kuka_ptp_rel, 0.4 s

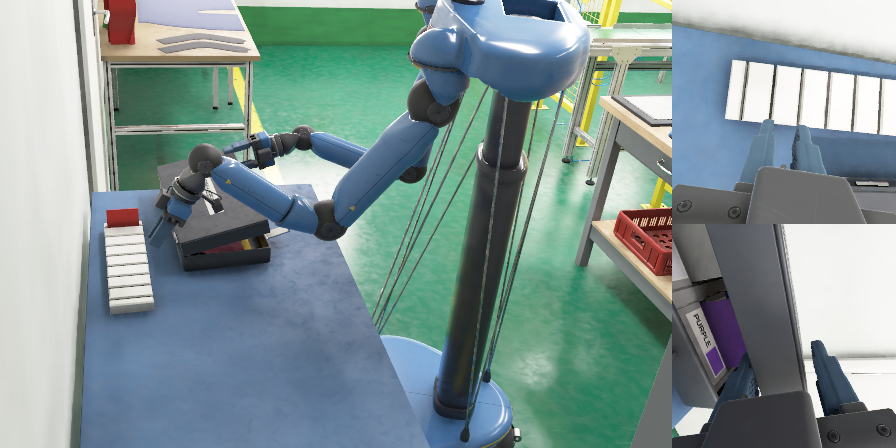R joints 2 -2 107 46 -40 -136, 614 -136 110, 87 42 -24, 22 11 97, 52. L joints 14 29 95 -3 -94 4, 663 372 140, 47 17 -87, 33 -94 0, 20. Torso joints 621. Base. Camera 139 1868 1102, 7 -86 -50, -99 -12 8

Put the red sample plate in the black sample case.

R: PTP_REL {A1 0.42, A2 -0.79, A3 -1.45, A4 4.45, A5 2.20, A6 -4.64}
R: GRIP(51.6)
L: PTP_REL {A1 -8.44, A2 2.95, A3 -5.42, A4 -4.60, A5 1.60, A6 8.14}
